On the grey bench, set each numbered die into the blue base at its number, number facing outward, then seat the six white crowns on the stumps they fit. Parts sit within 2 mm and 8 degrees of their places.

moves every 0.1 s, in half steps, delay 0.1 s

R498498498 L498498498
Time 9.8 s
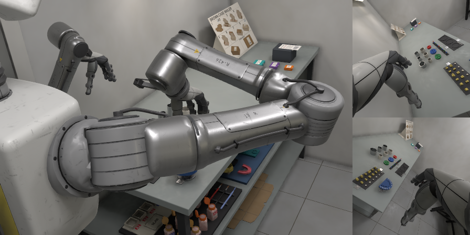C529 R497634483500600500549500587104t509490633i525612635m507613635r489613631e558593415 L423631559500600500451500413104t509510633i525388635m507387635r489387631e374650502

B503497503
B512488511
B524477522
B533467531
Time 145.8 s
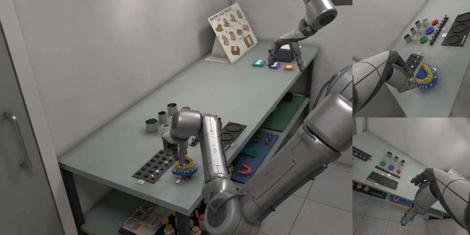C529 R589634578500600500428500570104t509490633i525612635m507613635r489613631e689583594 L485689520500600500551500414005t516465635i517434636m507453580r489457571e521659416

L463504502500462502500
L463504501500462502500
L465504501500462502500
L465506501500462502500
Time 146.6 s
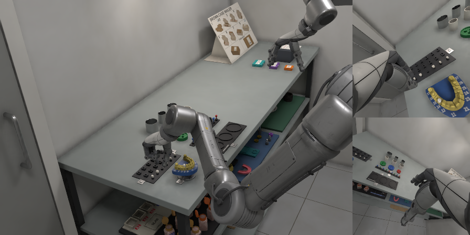C529 R589634578500600500428500570104t509490633i525612635m507613635r489613631e689583594 L469692521501600500588499453005t516465635i517434636m507453580r489457571e525661430

L467516501500462502500
L475524501500466502500
L486528499500472502500
L495530497500480502500
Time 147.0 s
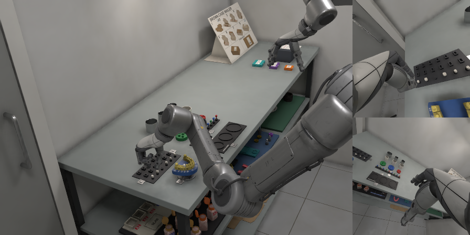C529 R589634578500600500428500570104t509490633i525612635m507613635r489613631e689583594 L463696522500600500597500476005t516465635i517434636m507453580r489457571e527660438

L499526496
L500516498500498500500
L500506498
hold
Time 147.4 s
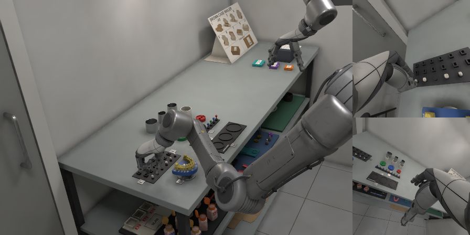C529 R589634578500600500428500570104t509490633i525612635m507613635r489613631e689583594 L462701522500600500599500483005t516465635i517434636m507453580r489457571e528661439

hold
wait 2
L501506496
L501512496
L500516498
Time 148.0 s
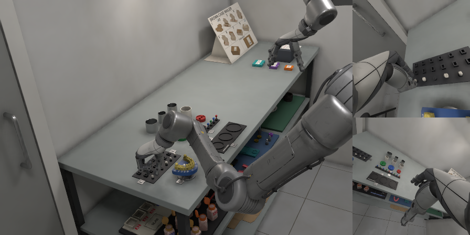C529 R589634578500600500428500570104t509490633i525612635m507613635r489613631e689583594 L462702521500600499599500483005t516465635i517434636m507453580r489457571e529661439

L500512498
L500506498
hold
hold
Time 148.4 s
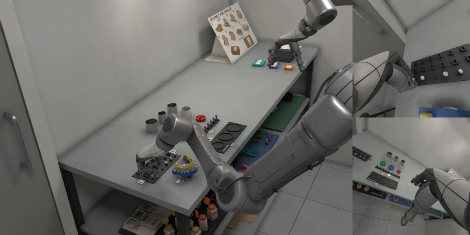C529 R589634578500600500428500570104t509490633i525612635m507613635r489613631e689583594 L462704522500600500599500483005t516465635i517434636m507453580r489457571e529661439

hold
Lt501495500i501505500
Lt501494500i501507500
Lt501494500i501507500
Lt500498499i500506499
Lt500497499i500504498m500500499r500500499
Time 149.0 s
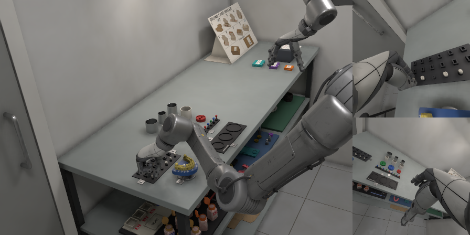C529 R589634578500600500428500570104t509490633i525612635m507613635r489613631e689583594 L462704522500600500599500483000t517461635i517439637m507453580r489457571e529661439

Lm500500498r500500498
hold
hold
L500492498
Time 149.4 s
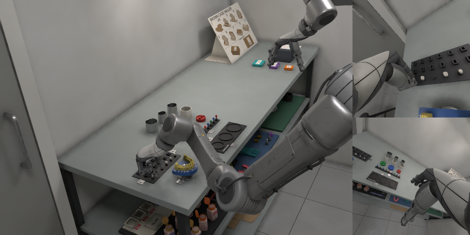C529 R589634578500600500428500570104t509490633i525612635m507613635r489613631e689583594 L462704522500600500599500483000t517461635i517440636m507453578r490456569e529661439

L500478498
L502466498502508500500
L503458496502522500500
L505456495500532500500e474488470
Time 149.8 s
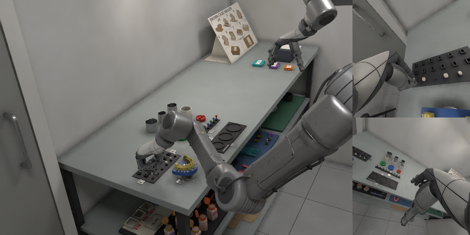C529 R589634578500600500428500570104t509490633i525612635m507613635r489613631e689583594 L462700522500600500598500479000t517461635i517440636m507453578r490457569e528661437

L509456496500538500500
L513462497500540500500
L519466496500540498500
L526472495500540498500
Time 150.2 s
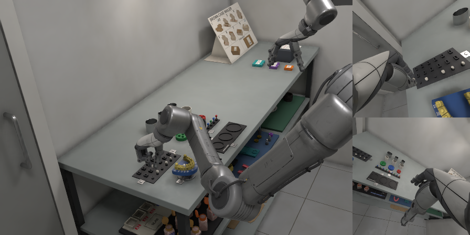C529 R589634578500600500428500570104t509490633i525612635m507613635r489613631e689583594 L464691521499600500588501453000t517461635i517440636m507453578r490457569e523659429

L529476496500540498500
L532482494500538500500
L534486495500538498500
L536492495502540498500
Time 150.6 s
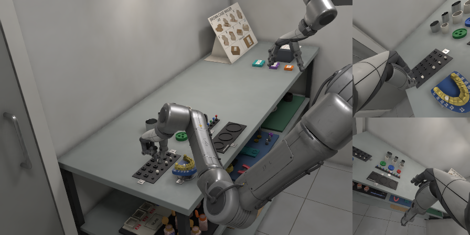C529 R589634578500600500428500570104t509490633i525612635m507613635r489613631e689583594 L471687521499600499572500430000t517461635i517440636m507453578r490457569e520658422

L536492495502540498500
L538496496500538498500
L538496496500538498500
L540500494500540500500
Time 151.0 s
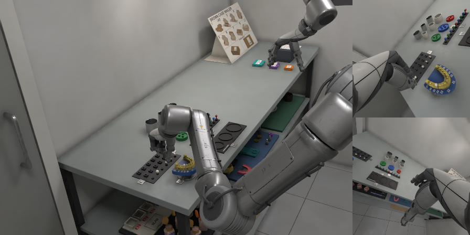C529 R589634578500600500428500570104t509490633i525612635m507613635r489613631e689583594 L478686521500600500549500413000t517461635i517440636m507453578r490457569e517656416

L540500494500540500500
L540504494500536498500
L538510496500530498500
L527516495500520498500
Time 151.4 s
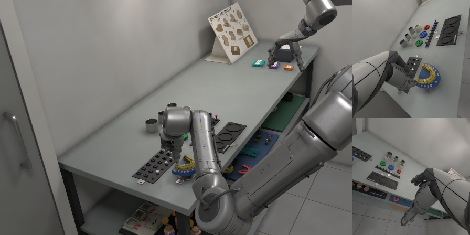C529 R589634578500600500428500570104t509490633i525612635m507613635r489613631e689583594 L487687520499600500523500403000t517461635i517440636m507453578r490457569e515653412

L515518497500510498500
L505516497
L502508498
hold
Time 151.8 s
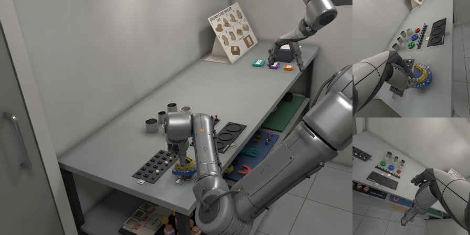C529 R589634578500600500428500570104t509490633i525612635m507613635r489613631e689583594 L489690520500600500516500401000t517461635i517440636m507453578r490457569e516654411

hold
L500498498
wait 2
L500500498500498500500
L498502498
L498504498500498500500
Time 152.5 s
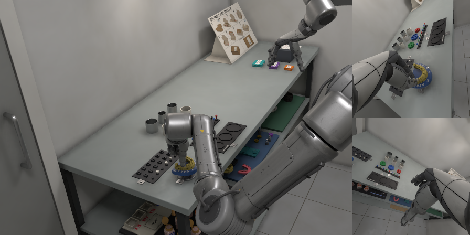C529 R589634578500600500428500570104t509490633i525612635m507613635r489613631e689583594 L489691520500600500517500402000t517461635i517440636m507453578r490457569e516654411

L500504498
L500506498
L501506496
L501504496
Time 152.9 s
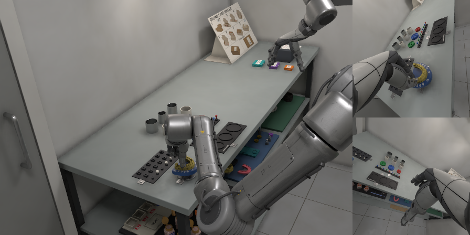C529 R589634578500600500428500570104t509490633i525612635m507613635r489613631e689583594 L489692520500600500518500402000t517461635i517440636m507453578r490457569e516655411

L500504498
hold
hold
hold
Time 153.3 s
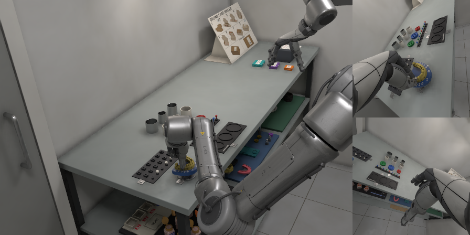C529 R589634578500600500428500570104t509490633i525612635m507613635r489613631e689583594 L489693520500600500518500402000t517461635i517440636m507453578r490457569e516655411

hold
hold
Lt500498500i500501500
Lt500501500i500501500
Li500499500
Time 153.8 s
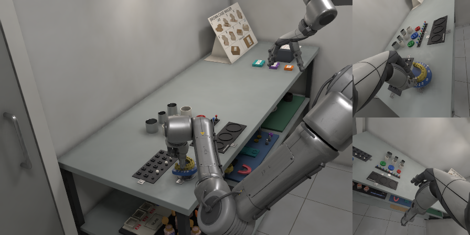C529 R589634578500600500428500570104t509490633i525612635m507613635r489613631e689583594 L489693520500600500518500402000t516461635i517439636m507453578r490457569e516655411

hold
Lt500501500i500498500
hold
Lt499505500i499494500
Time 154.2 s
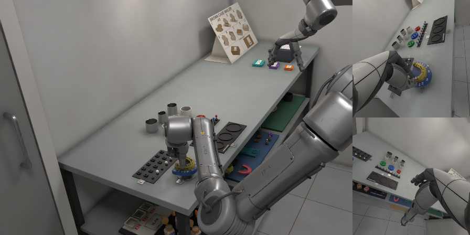C529 R589634578500600500428500570104t509490633i525612635m507613635r489613631e689583594 L489693520500600500518500402001t516463635i517438636m507453578r490457569e516655411

Lt500503499i499494499m500500501r500500501
Lm500500502r500500502
Li500499500
L500492498
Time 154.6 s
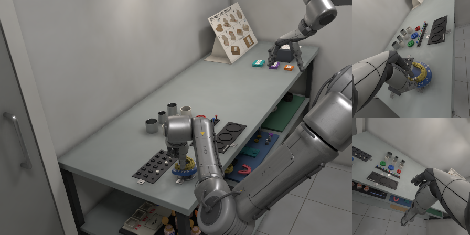C529 R589634578500600500428500570104t509490633i525612635m507613635r489613631e689583594 L489693520500600500518500402007t516466634i517433635m507453580r490457571e516655411

L498482500
L489476502500492500500i500501500
L478480506500478500500
L472488508502468500500
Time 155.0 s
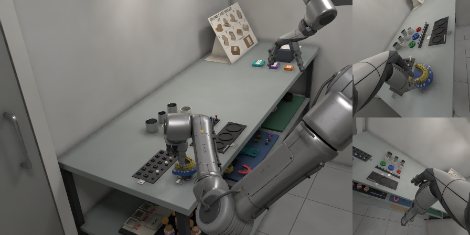C529 R589634578500600500428500570104t509490633i525612635m507613635r489613631e689583594 L487690520500600500522500402007t516466634i517433635m507453580r489457571e516654413

L471494510502464500500
L473500511500464500500
L474502509500462502500
L474504509500462502500
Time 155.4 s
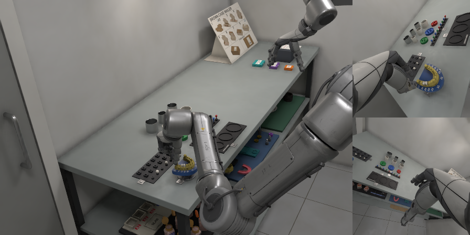C529 R589634578500600500428500570104t509490633i525612635m507613635r489613631e689583594 L481689523501600500546500411006t516466634i517434635m507453580r489457571e519657419

L476504509500462502500
L476504507500462502500
L476504507500462502500
L476506507500462500500
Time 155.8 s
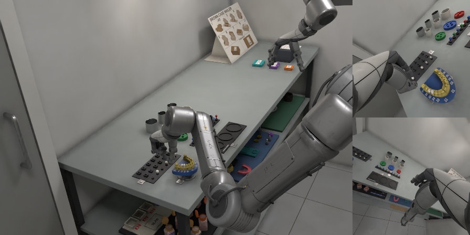C529 R589634578500600500428500570104t509490633i525612635m507613635r489613631e689583594 L476691524500600500569500427006t516466634i517434635m507453580r489457571e523660426

L476508507500462500500
L476508507500462502500e510498541
L476508507500462502500
L478512508500464502500
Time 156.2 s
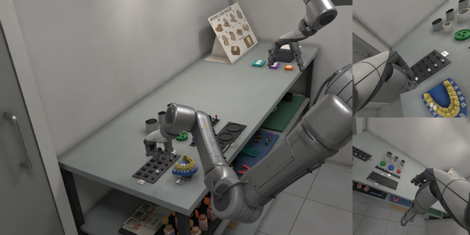C529 R589634578500600500428500570104t509490633i525612635m507613635r489613631e689583594 L470692526500600500586500449006t516466634i517434635m507453580r489457571e526660434

L478518508500464502500
L485522505500466502500
L494524501500468500500
L498524498500478500500
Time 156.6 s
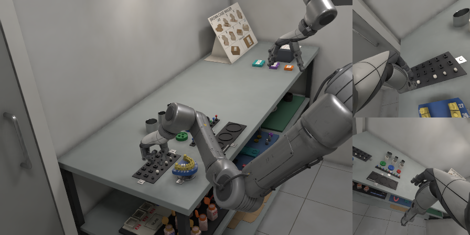C529 R589634578500600500428500570104t509490633i525612635m507613635r489613631e689583594 L466697528500600500596500473006t516466634i517434635m507453580r489457571e529660442

L500522498
L501516496500498502500
hold
hold
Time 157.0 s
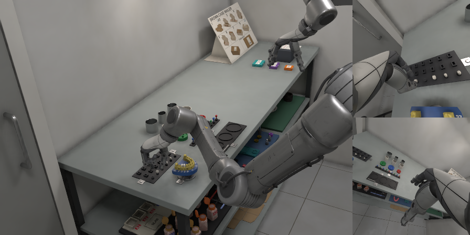C529 R589634578500600500428500570104t509490633i525612635m507613635r489613631e689583594 L466701528500600500598500480006t516466634i517434635m507453580r489457571e531661443

hold
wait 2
L498506498
L498512498
L500516498
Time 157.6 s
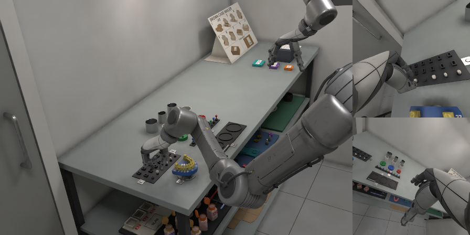C529 R589634578500600500428500570104t509490633i525612635m507613635r489613631e689583594 L466702528500600500598500480006t516466634i517434635m507453580r489457571e531661443

L500514498
hold
hold
hold
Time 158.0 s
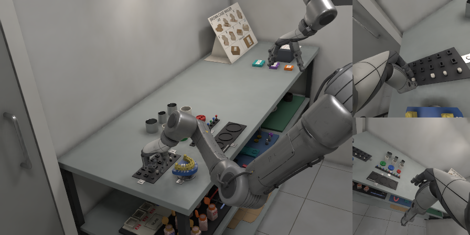C529 R589634578500600500428500570104t509490633i525612635m507613635r489613631e689583594 L466704528500600500598500479006t516466634i517434635m507453580r489457571e531661443

L501498496t500498500i500503500
Lt500496500i500505500
hold
Lt501496500i501505500
Lt500499500
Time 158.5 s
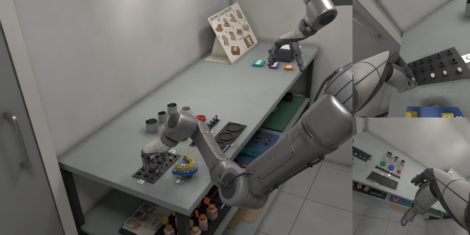C529 R589634578500600500428500570104t509490633i525612635m507613635r489613631e689583594 L466704528500600500598500479002t516463634i517438636m507453580r489457571e531661443

Li500502499m500500499r500500499
Lt500499499m500500498
Lt500498499r500500498
L500492498
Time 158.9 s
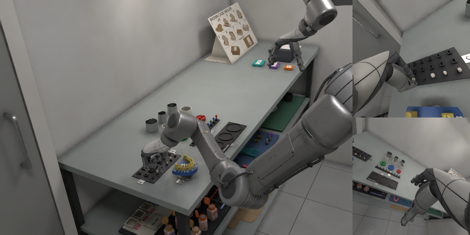C529 R589634578500600500428500570104t509490633i525612635m507613635r489613631e689583594 L466704528500600500598500479001t516463634i517439635m507453578r490456570e531661443

L500478498m500500499
L500468498500508500500t500498500
L503464496500522500500r500500499
L503464496500534500500
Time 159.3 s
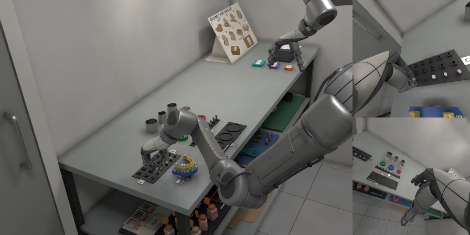C529 R589634578500600500428500570104t509490633i525612635m507613635r489613631e689583594 L466699528500600500596500473001t516463634i517439635m507453578r490456569e530661442

L503464495500538500500e468490467
L506466493500540498500
L509470494502540498500
L512472492502538498500
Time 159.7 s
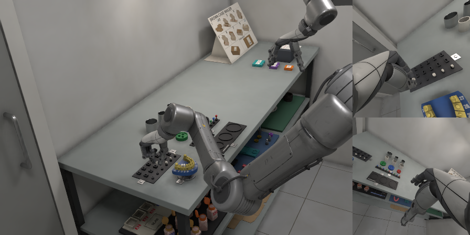C529 R589634578500600500428500570104t509490633i525612635m507613635r489613631e689583594 L467693528500600500586500450001t516463634i517438635m507453577r490457568e524659434

L516476491500538500500
L519478490500540500500
L520482490500540498500
L523484488500538498500
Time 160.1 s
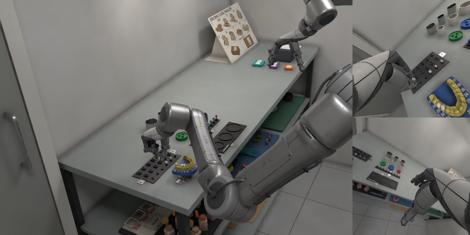C529 R589634578500600500428500570104t509490633i525612635m507613635r489613631e689583594 L471688526499600500569500427001t516463634i517438635m507453577r490457568e520657427

L525488489500538498500
L525490487500540498500
L527494487500540498500
L527496487500538500500
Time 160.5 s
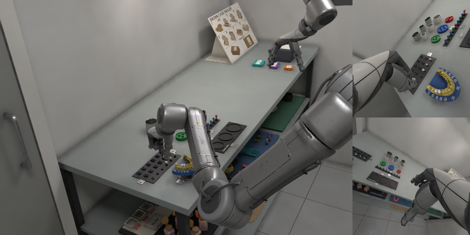C529 R589634578500600500428500570104t509490633i525612635m507613635r489613631e689583594 L476686524500600500545500411001t516463634i517438635m507453577r490457568e516654420

L527496487500538500500
L530498486500540498500
L531500486500540498500
L529506488500536498500
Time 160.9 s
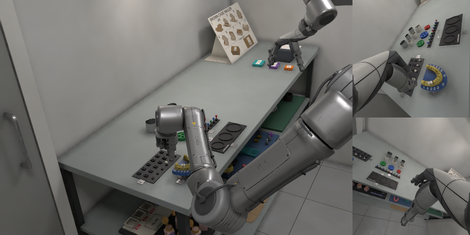C529 R589634578500600500428500570104t509490633i525612635m507613635r489613631e689583594 L482686522499600500518500402001t516463634i517438635m507453577r490457568e512651415

L529510488500530498500
L520514490500522498500
L511520494
L505516497
